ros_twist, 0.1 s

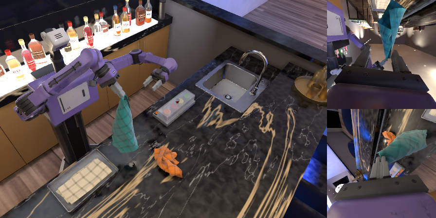R 504 51 500, 60 22 -77, -65 -42 -63, 2. L 446 316 346, 6 -98 -21, 99 3 15, 60. Base. Camera 1121 -455 1261, -40 55 -73, 75 65 8

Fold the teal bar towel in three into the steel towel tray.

right_twist: {linear: {x: 0.000, y: 0.000, z: 0.000}, angular: {x: 0.00, y: 0.00, z: 0.00}}
right_gripper: {position: 0.001}
left_twist: {linear: {x: 0.000, y: 0.000, z: 0.000}, angular: {x: 0.00, y: 0.00, z: 0.00}}
left_gripper: {position: 0.060}
cmd_vel: {linear: {x: 0.000, y: 0.000}, angular: {z: 0.00}}
